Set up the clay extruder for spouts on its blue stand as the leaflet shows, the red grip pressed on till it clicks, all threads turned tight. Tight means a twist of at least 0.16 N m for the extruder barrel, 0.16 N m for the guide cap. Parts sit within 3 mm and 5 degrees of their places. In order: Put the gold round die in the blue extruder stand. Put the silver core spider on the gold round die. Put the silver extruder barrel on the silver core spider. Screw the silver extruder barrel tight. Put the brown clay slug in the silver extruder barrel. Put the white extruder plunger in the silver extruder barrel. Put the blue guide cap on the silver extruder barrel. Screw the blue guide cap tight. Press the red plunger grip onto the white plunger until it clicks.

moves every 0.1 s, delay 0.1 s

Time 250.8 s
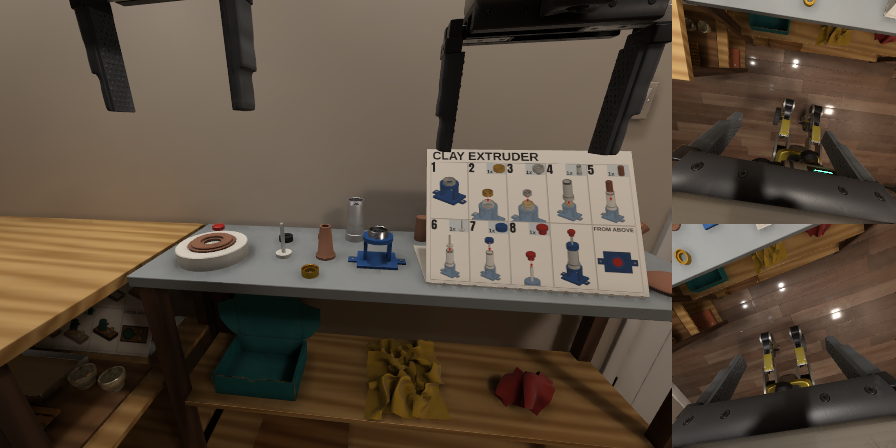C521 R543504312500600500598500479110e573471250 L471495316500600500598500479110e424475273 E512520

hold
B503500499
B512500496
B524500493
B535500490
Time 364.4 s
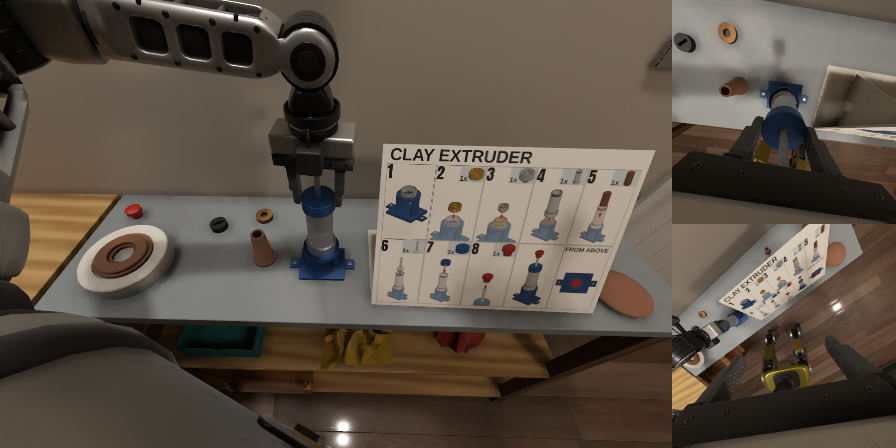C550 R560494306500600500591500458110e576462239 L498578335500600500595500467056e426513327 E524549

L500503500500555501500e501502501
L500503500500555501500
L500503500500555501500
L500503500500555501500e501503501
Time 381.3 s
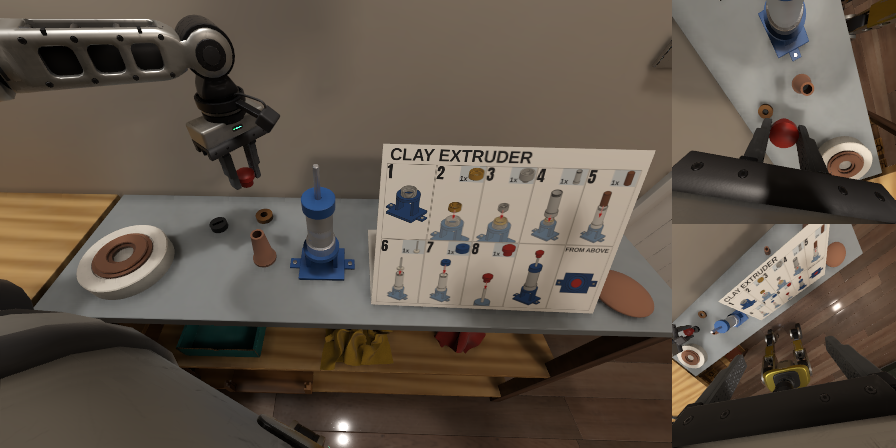C550 R560494306500600500591500458110e576462239 L467578352500600500434500425034e405519315 E524549

L542461479e524476514
L541462478
L540463478
L538466479
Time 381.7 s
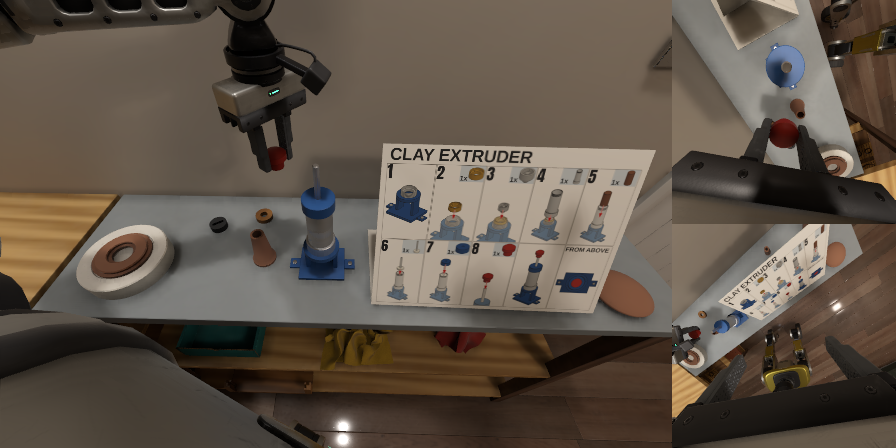C550 R560494306500600500591500458110e576462239 L485561342500600500434500425034e416509320 E524549

L532473482
L526482486
L517495491
L509504495
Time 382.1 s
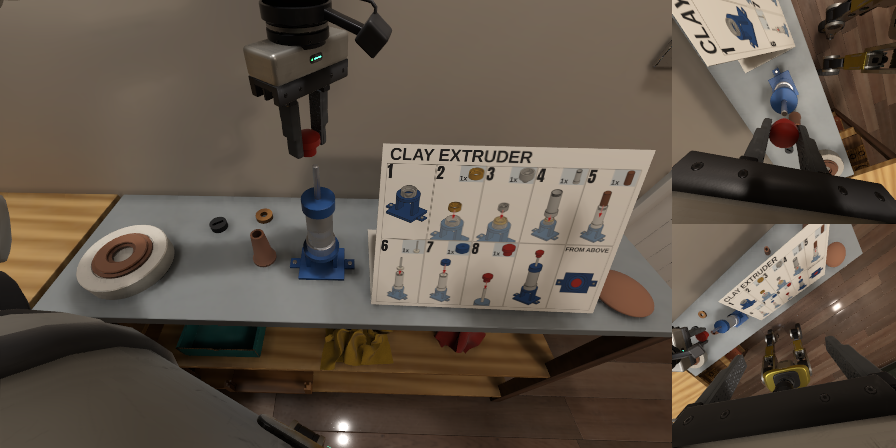C550 R560494306500600500591500458110e576462239 L497553335500600500434500425034e426503323 E524549

L504505498e503497500
hold
hold
hold
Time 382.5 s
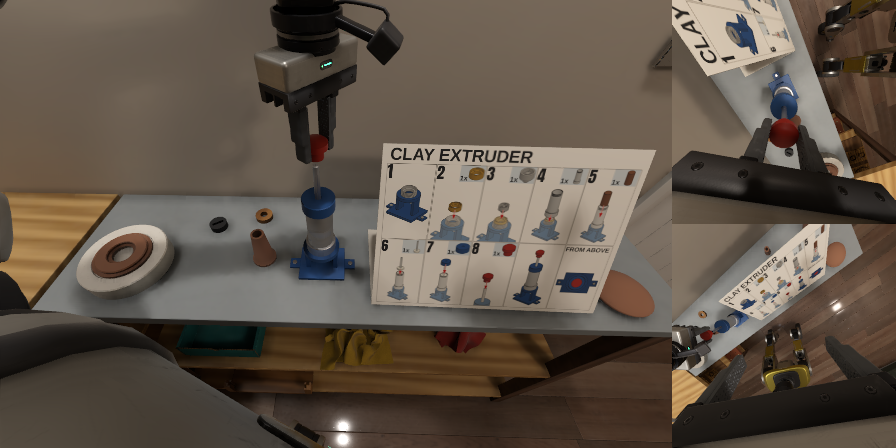C550 R560494305500600500591500458110e576462239 L498554335500600500434500425034e426502323 E524549

L500506500
L500511500
L500512500
L500510500
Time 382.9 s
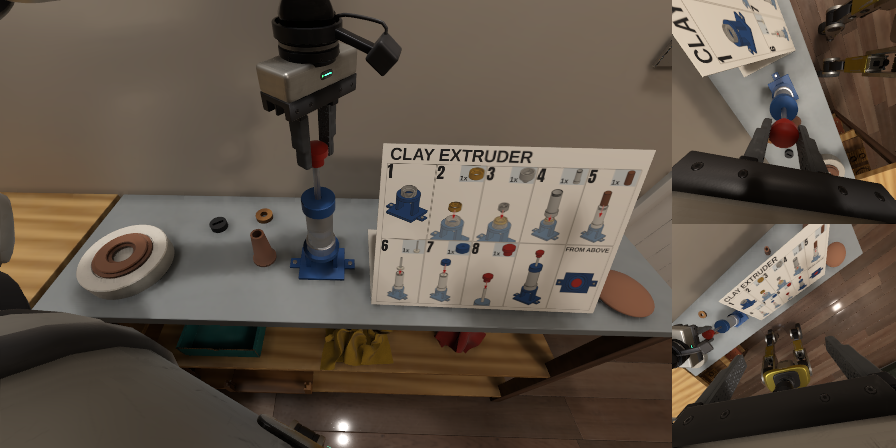C550 R560494306500600500591500458110e576462239 L498558335500600499434500425034e426504324 E524549

L500508500
L500507500
L500506500
L500507500
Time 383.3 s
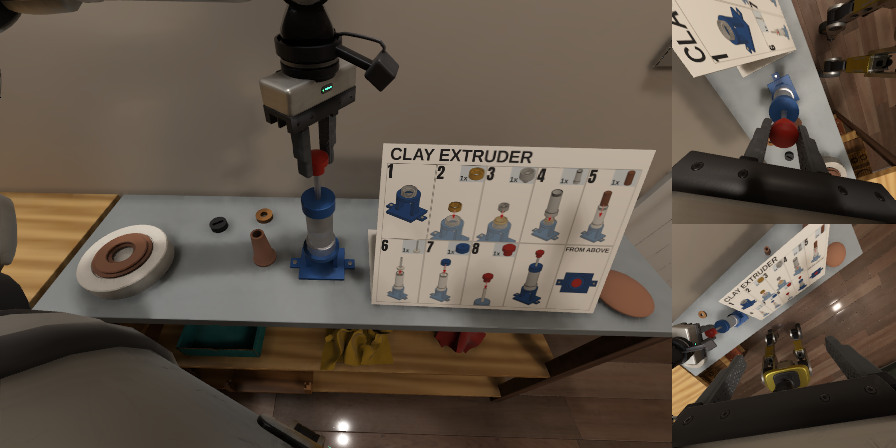C550 R560494306500600500591500458110e576462239 L498560335500600500434500425034e426505324 E524549

L500509500
L500511500
L500511500
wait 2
L500508501
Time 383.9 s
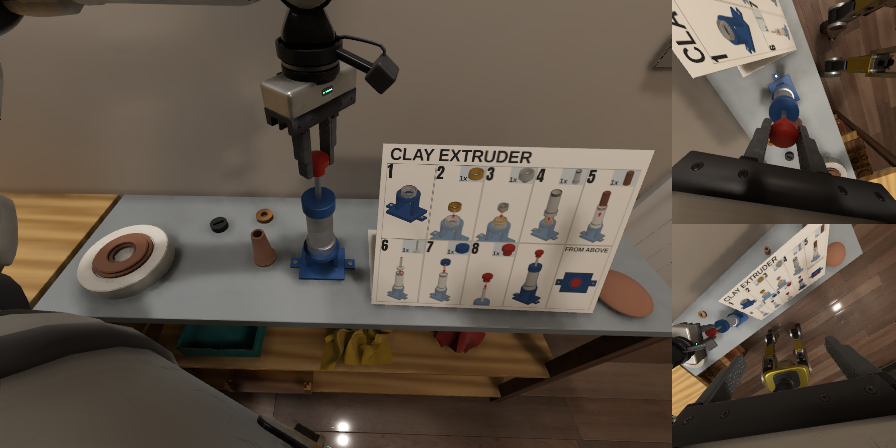C549 R560494306500600500591500458110e576462239 L498561335500600500434500425034e426505325 E524549

L500505501500500500522
L500505500
hold
L500500500500500500500
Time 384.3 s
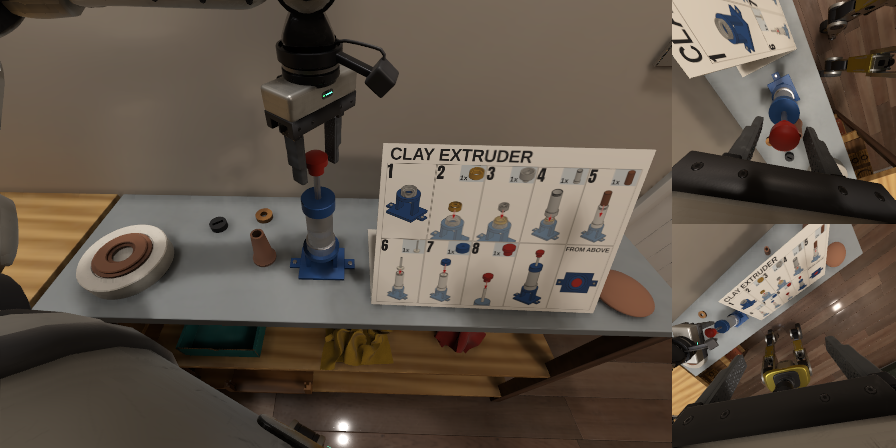C550 R560494306500600500591500458110e576462239 L498562335500600500434500425056e426506324 E524549

L500497500
L500490500
L500483500
L500480499
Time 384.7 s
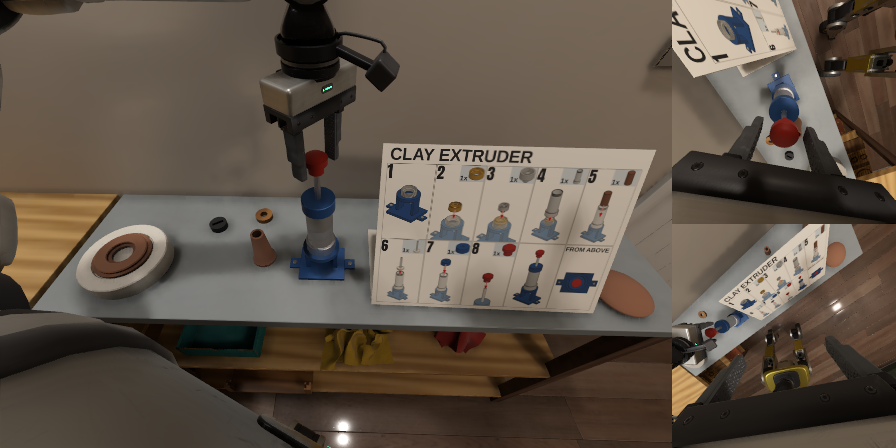C550 R560494306500600500591500458110e576462239 L498558335500600500434500425056e426504324 E524549

L500479496
L499480487e498487494
L498482476
L499484462
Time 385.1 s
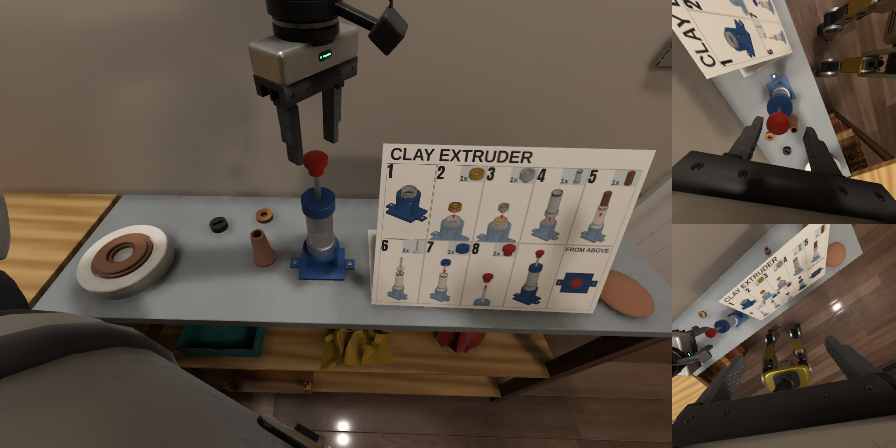C550 R560494306500600500591500458110e576462239 L497550329500600500434500425056e426500322 E524549

L500487452500499500500
L500491452
L500494458
L499497469e502490495
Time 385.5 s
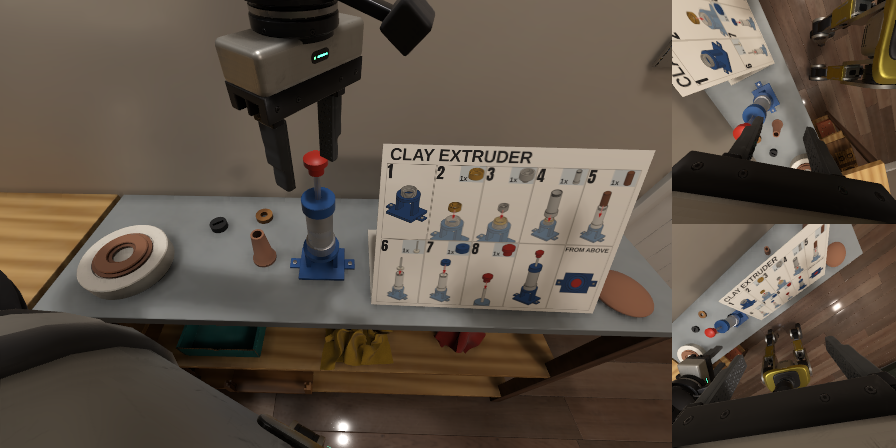C550 R560494306500600500591500458110e576462239 L497545309500600501434501424056e426495320 E524549

L499499479e501492496
L499500489
L500500496
L500500500499500500500
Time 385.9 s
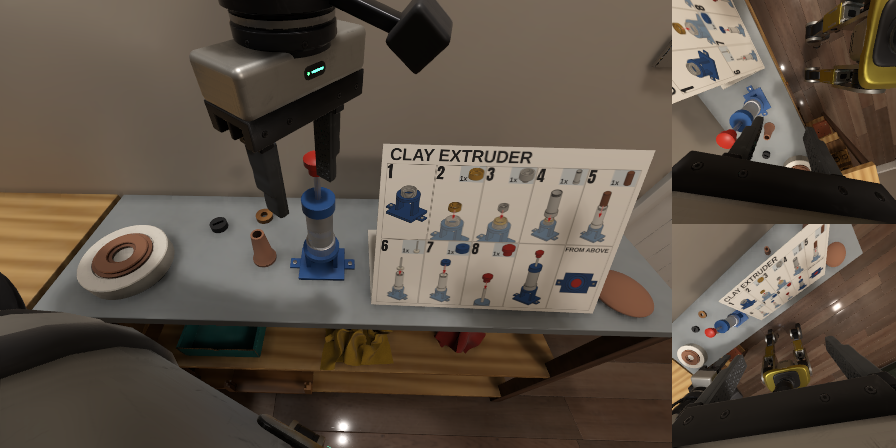C550 R560494306500600500591500458110e576462239 L497545303500600500434500424056e426493318 E524549

hold
hold
hold
hold
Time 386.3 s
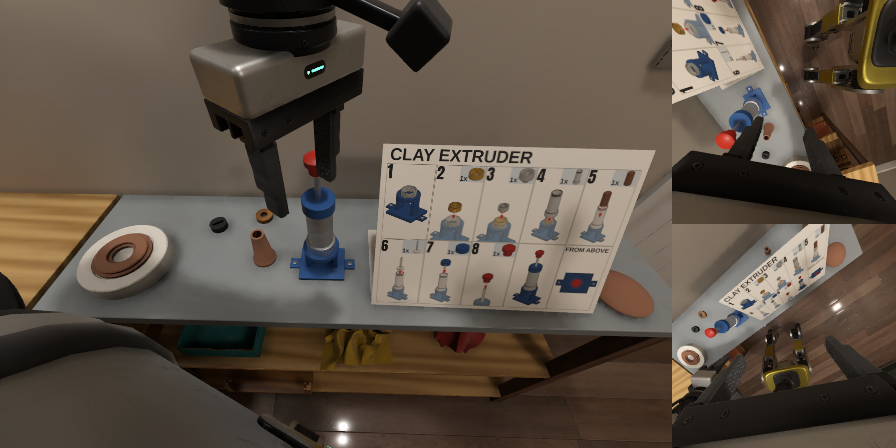C550 R560494306500600500591500458110e576462239 L497545304500600500434500424056e426493319 E524549

hold
hold
hold
hold
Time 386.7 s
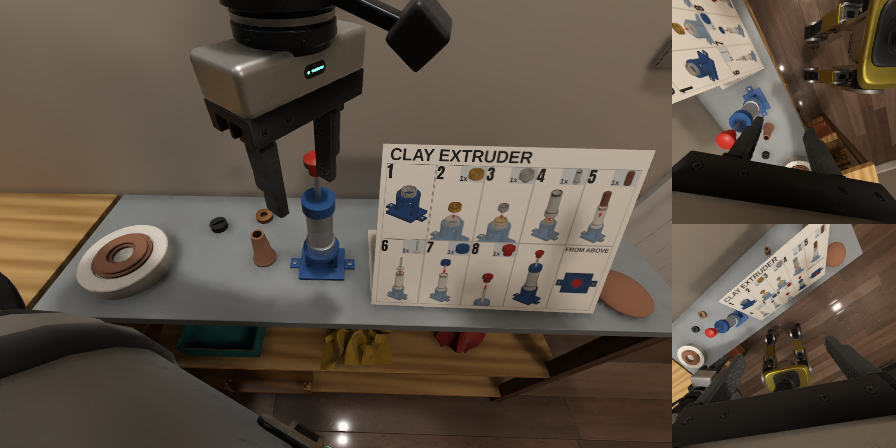C550 R560494306500600500591500458110e576462239 L497545304500600500434500424056e426493319 E524549

hold
hold
hold
hold
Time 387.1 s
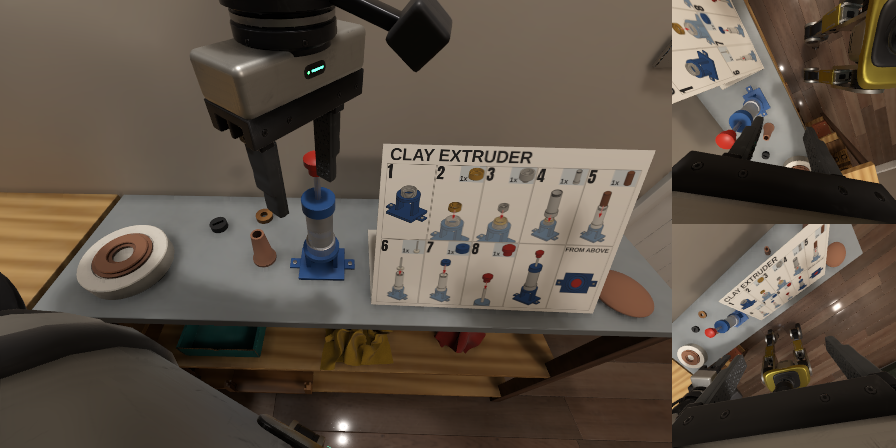C550 R560494306500600500591500458110e576462239 L497545304500600500434500424056e426493319 E524549

done
